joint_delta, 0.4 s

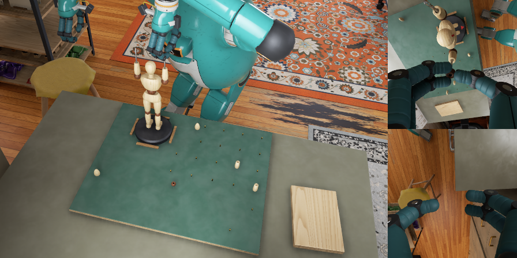R joints 139 81 -90 118 117 -90 34, 423 -198 256, 1 0 -100, 86 51 1, 35, tips 0 -27 129, 12 26 131, -12 25 131. L joints 143 78 -71 119 -53 103 -91, 361 169 350, 5 1 -100, -98 -18 -5, 3, tips 0 11 129, 12 -9 130, -12 -9 131. Torso joints 390. Base. Camera 940 777 990, -51 -42 -75, -68 73 5

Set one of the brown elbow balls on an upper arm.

R500500500500500500500499t500500500i500499500m500500500 L495501500506497495501497t500496498i500502499m500504498
